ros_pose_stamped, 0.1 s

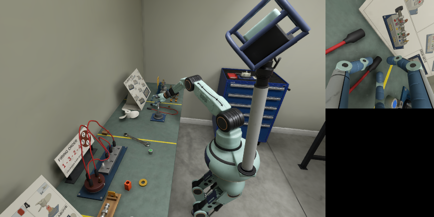R 503 -617 36, 75 -22 -62, 6 -92 39, 37, tips 0 -26 146, 23 13 146, -23 14 147. Base. Camera 310 907 857, 6 -86 -50, -100 -8 2
pose: {position: {x: 0.5028, y: -0.6169, z: 0.0363}, orientation: {x: 0.894, y: 0.108, z: 0.399, w: 0.171}}
gripper: {position: 0.0370}
thumb: {thumb_x: 0.0000, thumb_y: -0.0261, thumb_z: 0.1462}
index: {index_x: 0.0231, index_y: 0.0131, index_z: 0.1463}
middle: {middle_x: -0.0232, middle_y: 0.0135, middle_z: 0.1468}
base: {forward: 0.0000, left: 0.0000, turn_left: 0.000}

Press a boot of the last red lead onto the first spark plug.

pose: {position: {x: 0.5094, y: -0.6196, z: 0.0204}, orientation: {x: 0.893, y: 0.107, z: 0.402, w: 0.173}}
gripper: {position: 0.0373}
thumb: {thumb_x: 0.0000, thumb_y: -0.0262, thumb_z: 0.1461}
index: {index_x: 0.0232, index_y: 0.0131, index_z: 0.1462}
middle: {middle_x: -0.0231, middle_y: 0.0135, middle_z: 0.1469}
base: {forward: 0.0002, left: 0.0001, turn_left: 0.000}
